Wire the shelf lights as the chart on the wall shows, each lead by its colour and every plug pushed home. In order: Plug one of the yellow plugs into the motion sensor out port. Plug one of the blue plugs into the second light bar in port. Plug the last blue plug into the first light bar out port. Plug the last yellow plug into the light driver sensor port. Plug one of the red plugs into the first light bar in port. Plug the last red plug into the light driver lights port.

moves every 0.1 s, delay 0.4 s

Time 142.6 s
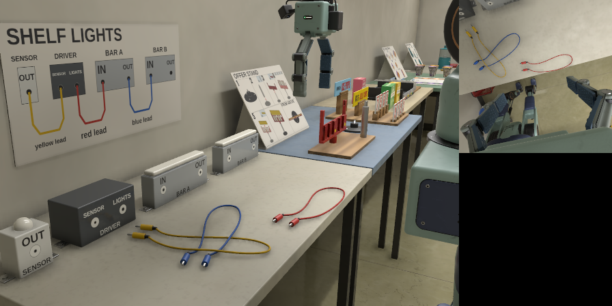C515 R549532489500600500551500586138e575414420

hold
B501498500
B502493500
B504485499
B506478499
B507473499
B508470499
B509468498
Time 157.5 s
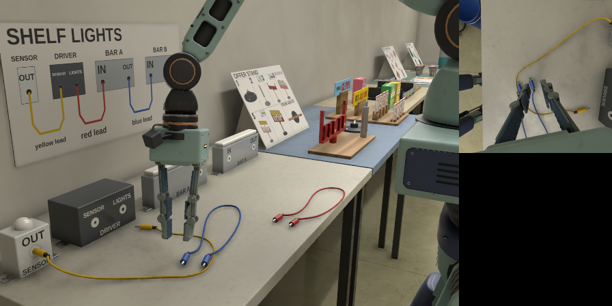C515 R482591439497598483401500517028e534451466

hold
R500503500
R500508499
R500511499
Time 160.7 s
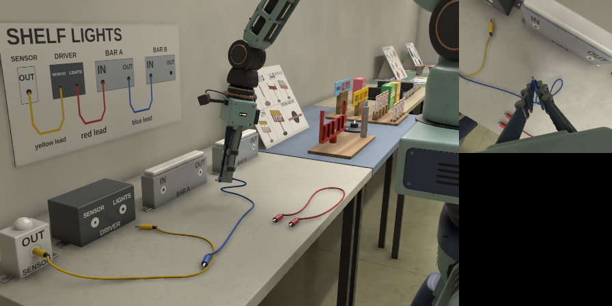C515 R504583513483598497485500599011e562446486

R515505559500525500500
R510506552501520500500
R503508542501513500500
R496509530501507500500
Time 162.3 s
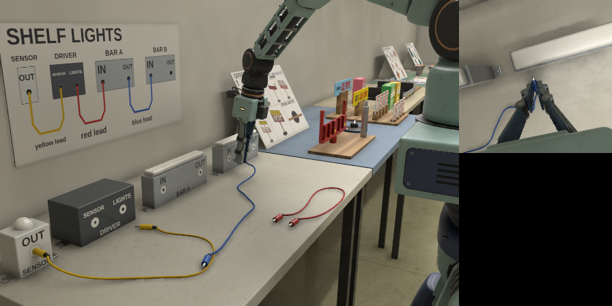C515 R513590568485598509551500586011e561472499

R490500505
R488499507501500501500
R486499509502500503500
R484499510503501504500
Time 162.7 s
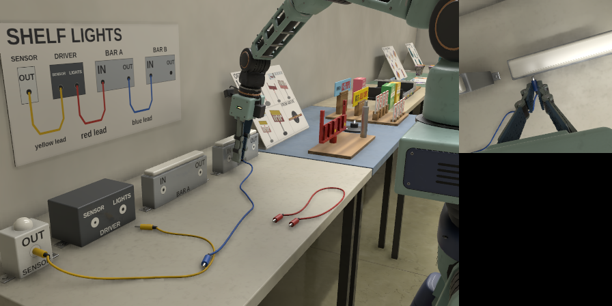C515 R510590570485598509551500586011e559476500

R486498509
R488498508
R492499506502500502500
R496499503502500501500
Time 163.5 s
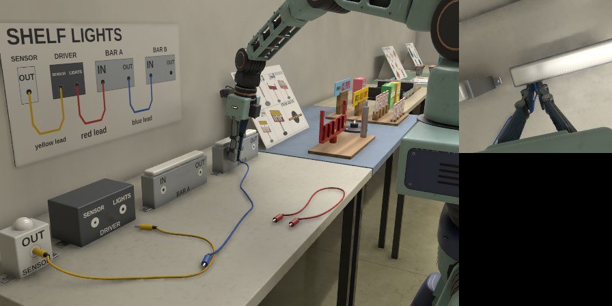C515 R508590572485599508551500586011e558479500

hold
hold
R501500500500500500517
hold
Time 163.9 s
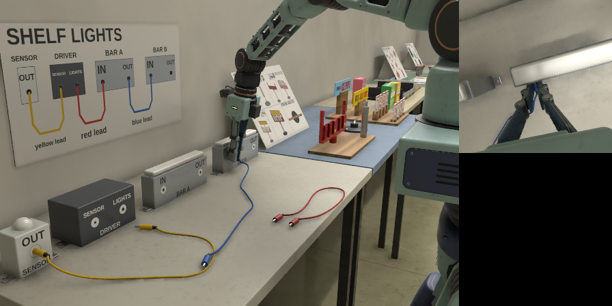C515 R508590572485598509551500586011e558477499

hold
hold
R500498499
R503489497
R507481492499498500500
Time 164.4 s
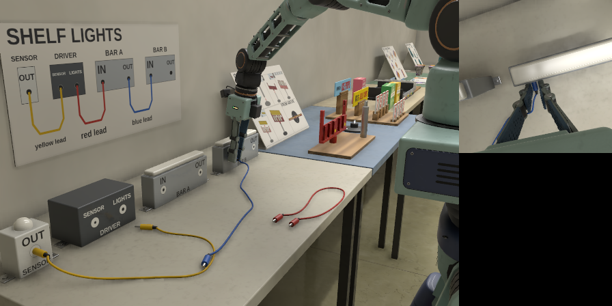C515 R509590572485598509551500586028e558477500

R505479476499492500500
R502483459500485500500
R497490446500478500500
R493496438500474500500
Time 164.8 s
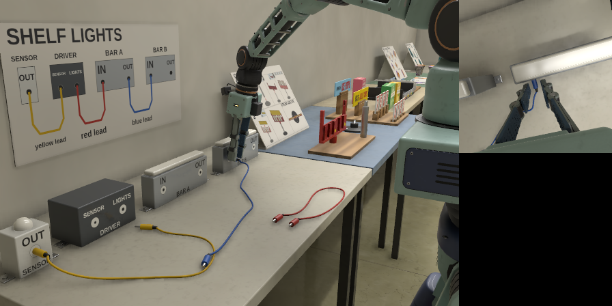C515 R510586570485598509551500586028e560472499

R491500435499472500500
R490500434499472499500
R491501434499472499500
R491501434499472500500
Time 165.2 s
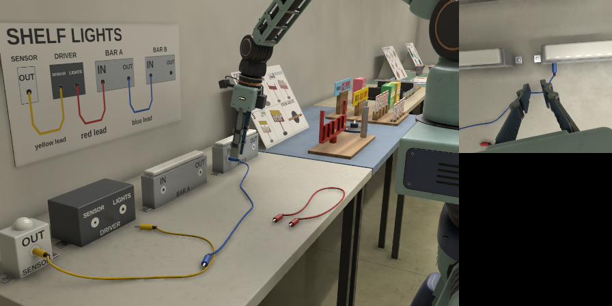C515 R509581548483598505523499597028e563455493

R492500434499472500500
R491500434499472500500
R491500435499472500500
R491500434499472500500
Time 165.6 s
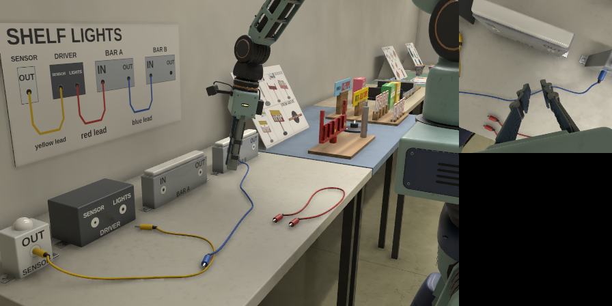C515 R505581520483598497481499598028e564446487

R492500434499472499500
R491500435500472499500
R491501435500472500500
R492501435499473500500
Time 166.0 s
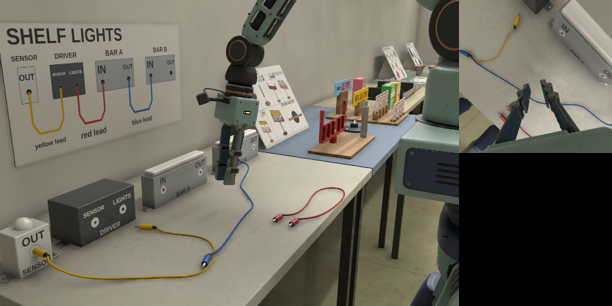C515 R500581488486598490438499578028e560441481

R492502436499473500500
R492506439499475500500
R493516449499481500500
R495525463500487500500
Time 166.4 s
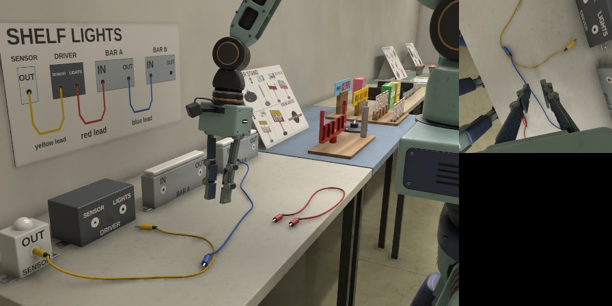C515 R496581459492599485411500546028e552439473

R497527479500494500500
R499522488
R500512496
hold
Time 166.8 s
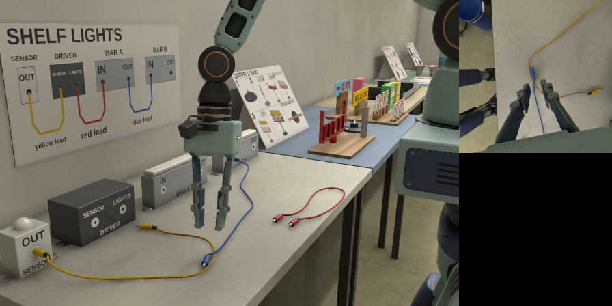C515 R494588441496599484403500523028e540443465

R500500500
hold
R499501499500499500500
R498504499500498500500
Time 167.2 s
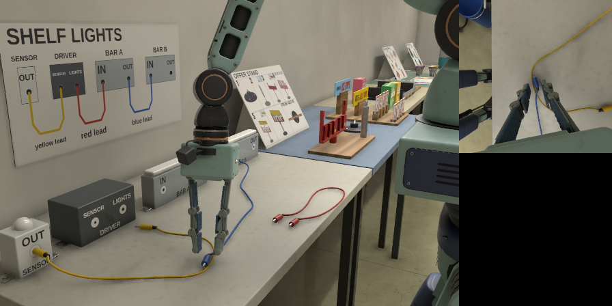C515 R494594438496599483402500522028e535447464

R497507498499498500500
R497507499
R497505500500500500491
R496503500
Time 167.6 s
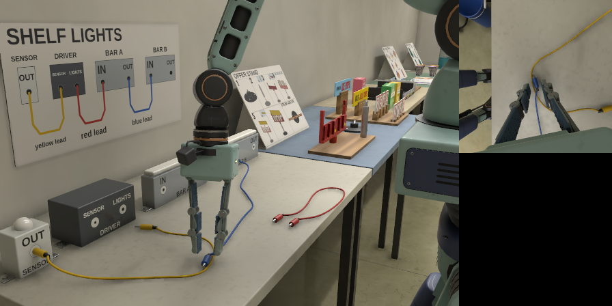C515 R493595437497599483402500520028e534448464

R493501501
R491500502
R491500502
R494502501
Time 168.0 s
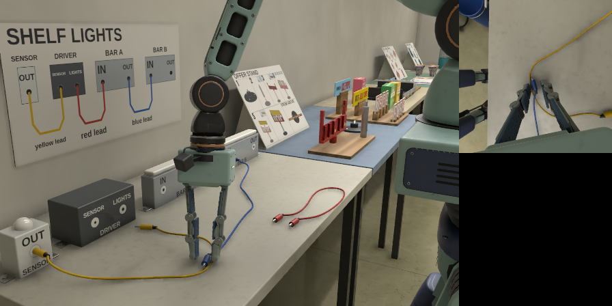C515 R492597437497598483402500519019e533451464

R498503501
R500504500
R500503500
hold
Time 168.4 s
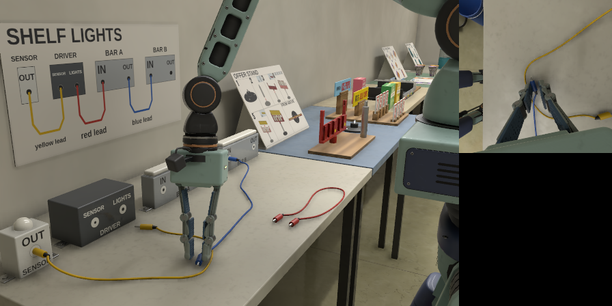C515 R488597438497598483402500519019e532452465

hold
R500501500500500500481
hold
hold
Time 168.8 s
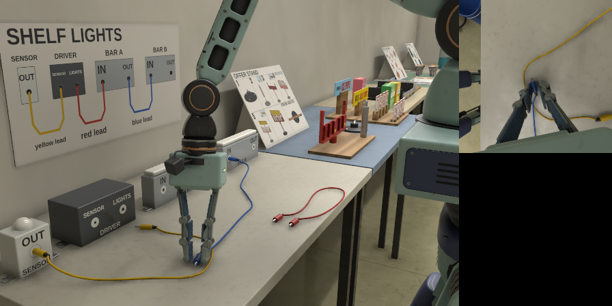C515 R488598438497598483402500519019e532453465

R500500500
hold
hold
hold
hold
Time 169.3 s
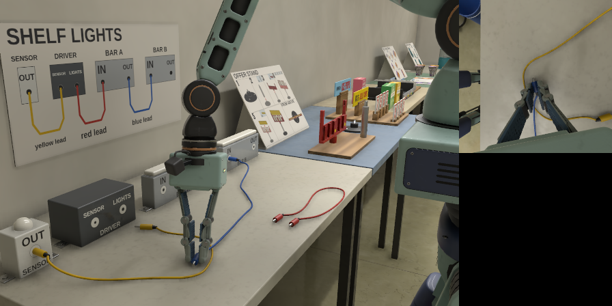C515 R488598438497598483402500519011e531453465

R500488504500504500500
R500476510500510500500
R501469523500518500500
R502470537500526500500
R503480552500534500500
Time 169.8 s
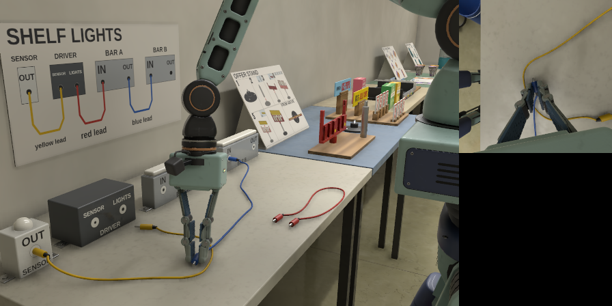C515 R488598438497598483402500520011e533452465

R504490563500539500500
R504496569499541500500
R504497569500540499500
R504498568501540499500
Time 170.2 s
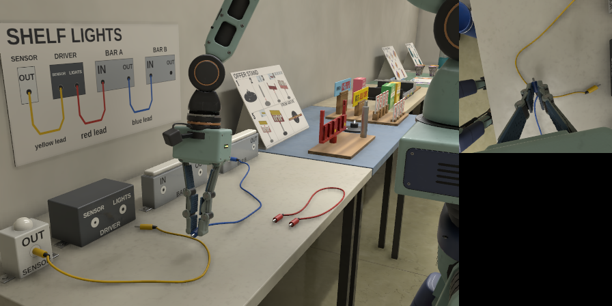C515 R489585453490598486417500556011e543442467

R504499569501541500500
R505502569501541500500
R505504568501540500500
R503505566501539500500
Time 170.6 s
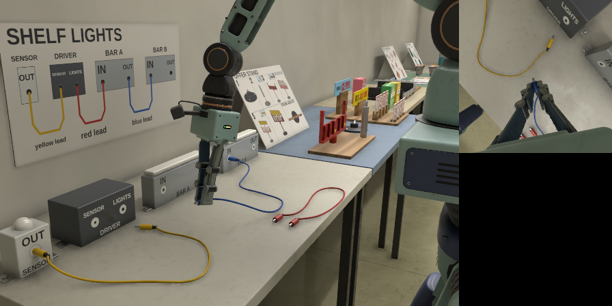C515 R491583480485598492457501590011e549442473

R502506565501536500500
R499508554501526500500
R495510540501515500500
R492510528501507500500
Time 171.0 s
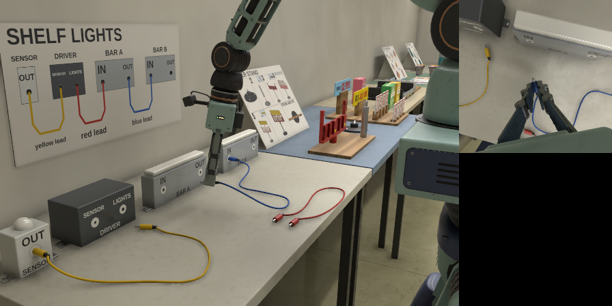C515 R493584509483598502517501598011e549447477

R492509520501503500500
R495506511
hold
hold
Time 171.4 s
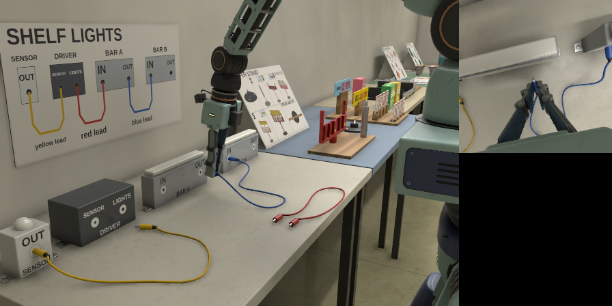C515 R492588532485599508550500587011e545457482

hold
R501500503
R502499505
R501499505
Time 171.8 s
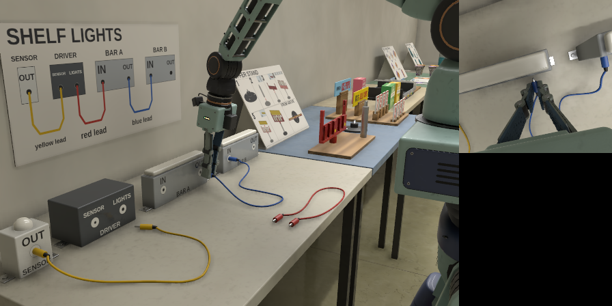C515 R490590535485598509551500586011e544459483

R499500503
R496500503
R494500504
R491500506500500501500
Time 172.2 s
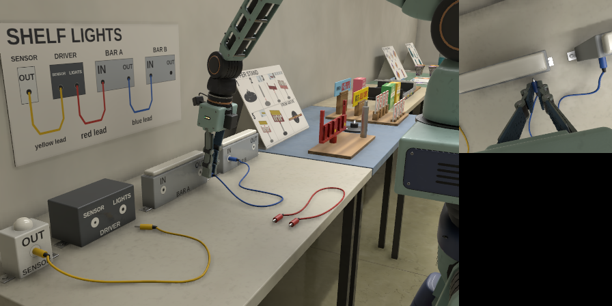C515 R491590536485598509551500586011e544460484

R488500507
R486500508501500502500
R483499509503500503500
R484499509503500504500
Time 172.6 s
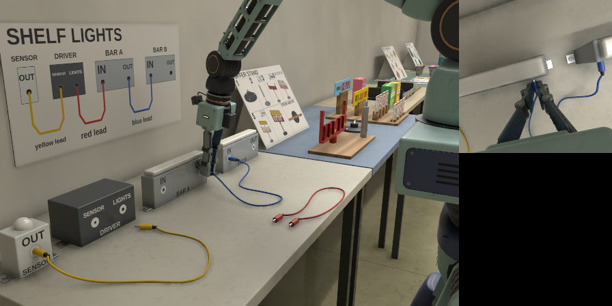C515 R489589538485598509551500586011e544462484

R486499508
R490499505502500503500
R495500502501500501500
R498500501
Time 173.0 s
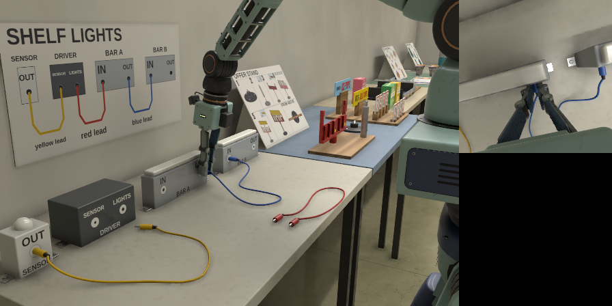C515 R488590539486599508551500586011e543464484

R500500499500500500500
hold
hold
R500500499500500500517
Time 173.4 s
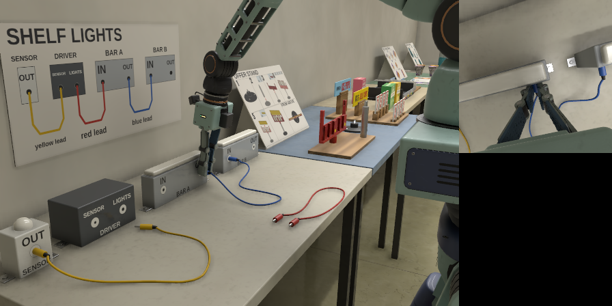C515 R488590539485598509551500586011e543463484

hold
hold
hold
R501499500
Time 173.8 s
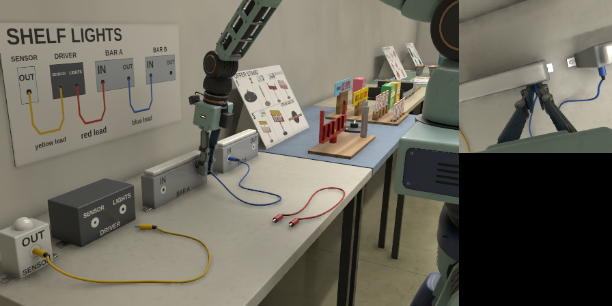C515 R488590539485598509551500586011e543462484

R504490498
R506481493500499500500
R500479479500497500500
R492483464500494499500
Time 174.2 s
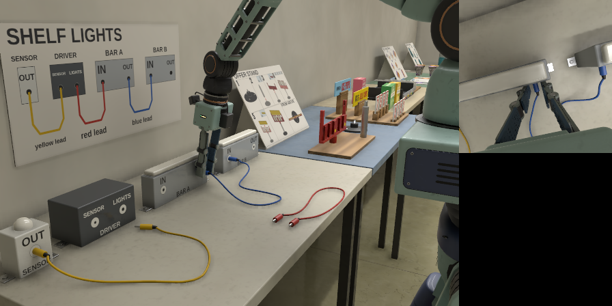C515 R488589538485598509551500586028e543462484

R482490451500491499500
R476497445500490500500
R474500443499489500500
R474501442499489499500
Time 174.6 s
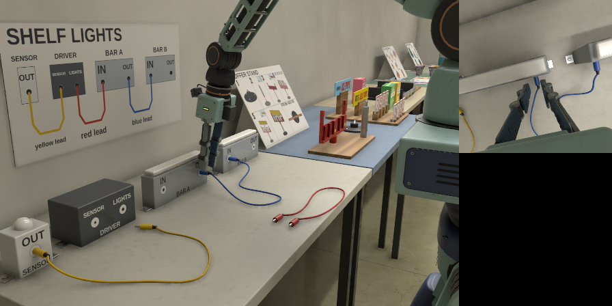C515 R488582530484598508547500588028e545453479

R473501441500489499500
R473501443500489500500
R474503444499490500500
R476507446499491500500
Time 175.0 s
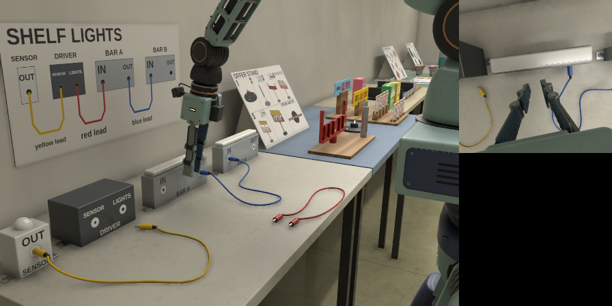C515 R477581505484598506532500595028e538448468

R481517456500493500500
R486525468500495500500
R491526482
R495521491
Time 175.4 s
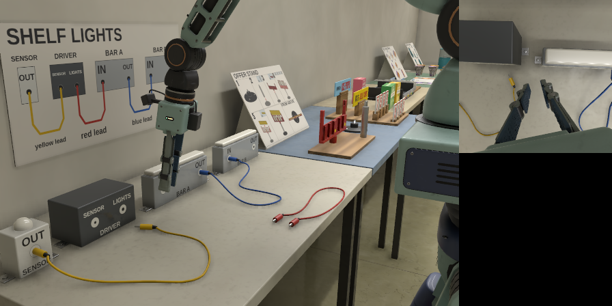C515 R466582484483599503519500598028e531447457

R498512496
hold
hold
hold
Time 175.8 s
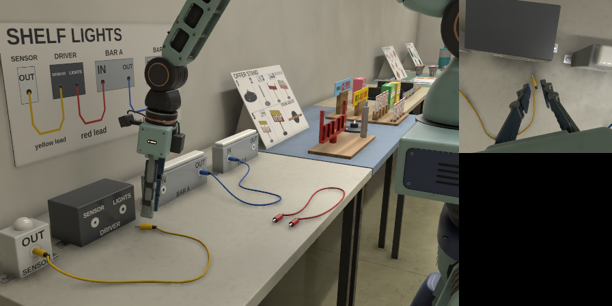C515 R461592471483599503513500599028e524454453

R500503502500497500500
R500507503500494501500
R500510502
R500510500
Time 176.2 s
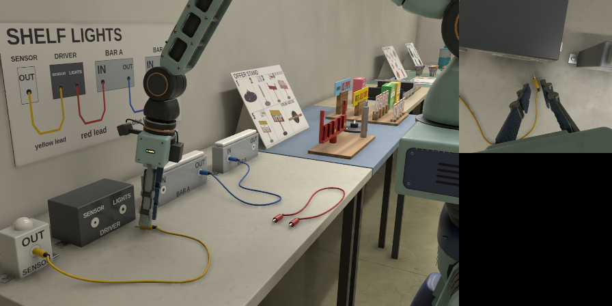C515 R461594471483599502513500599028e524455453

R500507500
R500504501500500500472
hold
hold
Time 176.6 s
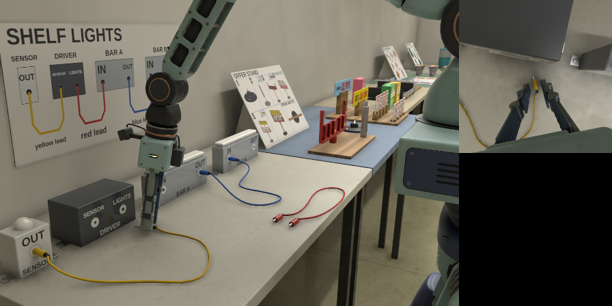C515 R461598471482598501508500600028e523458456

hold
hold
hold
R500498499
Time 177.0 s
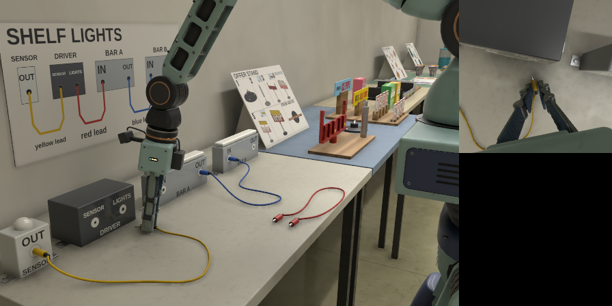C515 R461598472482598501508500600012e523459456

R498488495500501500500
R494478490500505500500
R488475474500515499500
R482480460500525499500
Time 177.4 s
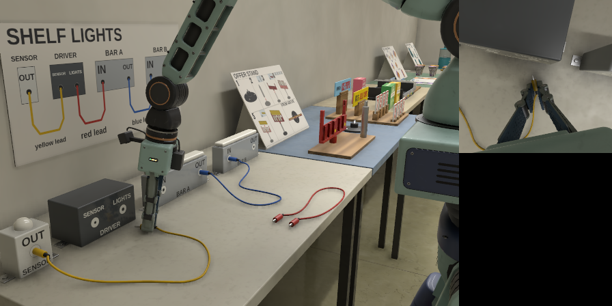C515 R461598471482598501508500600011e523458456

R477490457500527499500
R474499464500524500500
R474504479500515500500
R477505492500506500500
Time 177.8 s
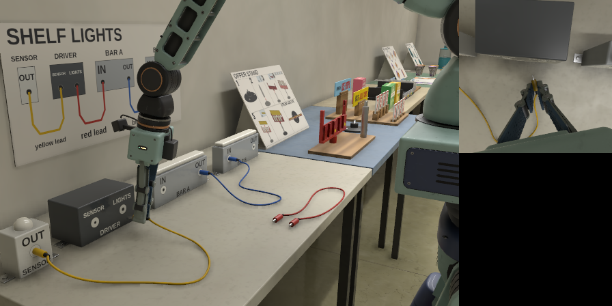C515 R456589461483598504529501596011e521452442

R487503500
hold
R500499500500500501500
hold
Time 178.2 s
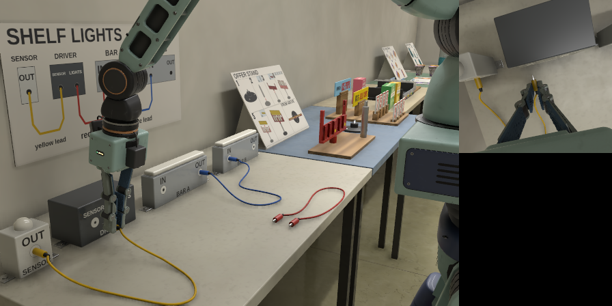C515 R445589451485599509550500587011e515458429

R500500500
R500501504
R500500507
R499500507
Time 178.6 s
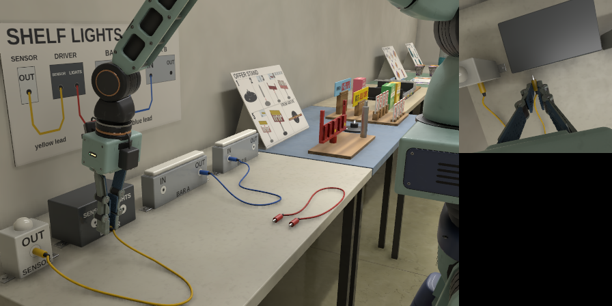C515 R444589451485598508550500586011e515459429

R497500505
R496500504
R493500505
R490500507
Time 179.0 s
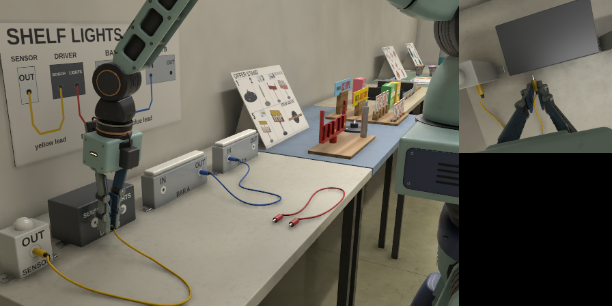C515 R444589453485598508550501586011e515459430

R486500508501500501500
R484499509502500503500
R483499509502500504500
R486498508
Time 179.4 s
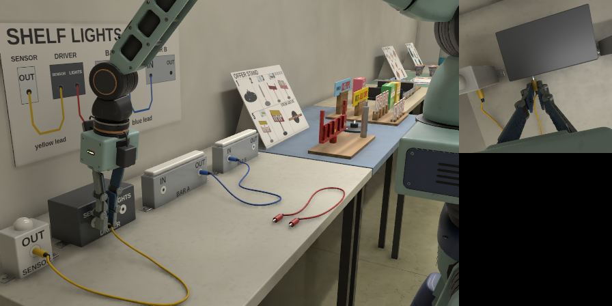C515 R441590456485599508550500586011e514462432

hold
R491499505501500503500
R495499502501500502500
R498499500
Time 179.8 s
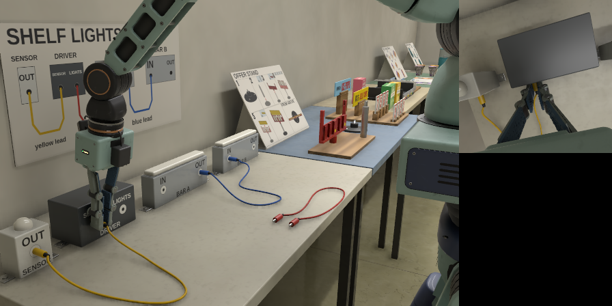C515 R439590457486599509550500586011e513464432

R500500499500500501500
hold
hold
hold
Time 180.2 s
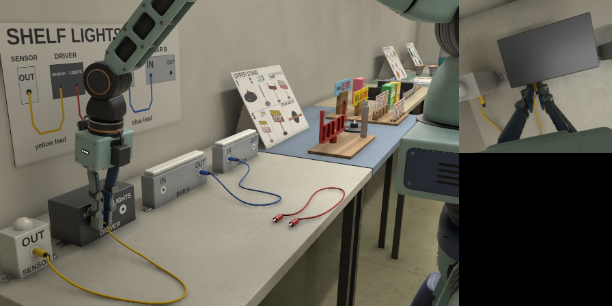C515 R439590457485599509551500586011e513463432

hold
R500500499
hold
hold
R500500498500500500517
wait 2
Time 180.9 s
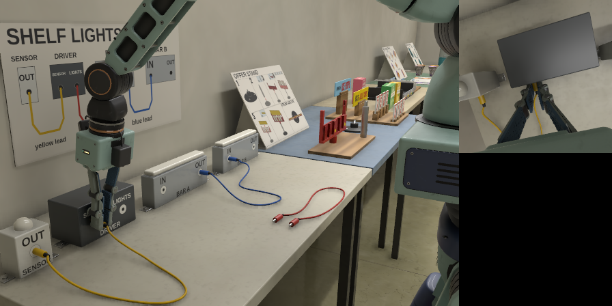C515 R439590457485598509551500586011e514463432

R501500501
hold
hold
R502494499
R507484497
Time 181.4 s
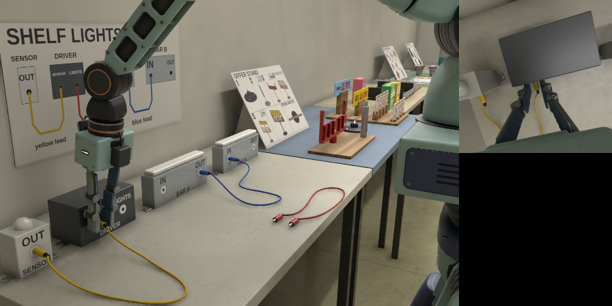C515 R439590456485598509551500586028e514463432

R519478499500494500500
R536480505500486500500
R550487514500478500500
R558495519500472500500
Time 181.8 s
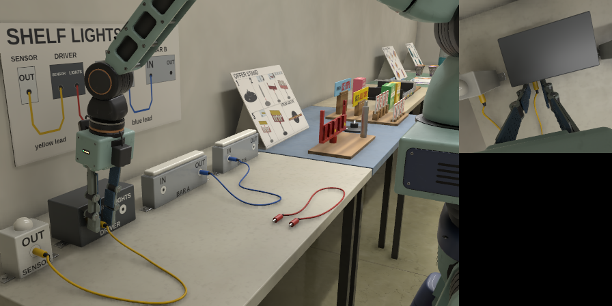C515 R440588456485598509551500586028e515459431

R562499522500469500500
R564500523499468499500
R564500523499468499500
R563501523500468499500
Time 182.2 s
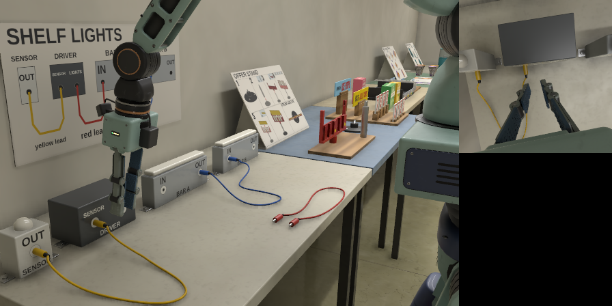C515 R461581460482598504522500598028e527444442

R564501523500468499500
R565501523499467499500
R564501523499468500500
R564503523500469500500
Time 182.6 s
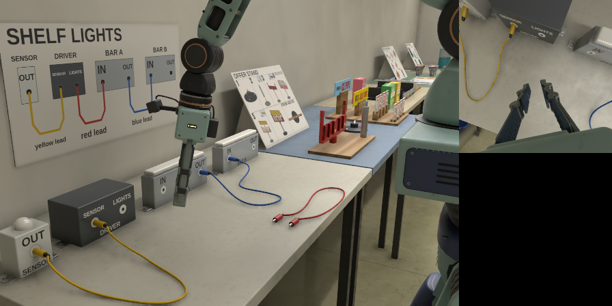C515 R485581469482598497481500598028e545437462

R558510521500473500500
R545522517500480499500
R530528511500488499500
R517527507
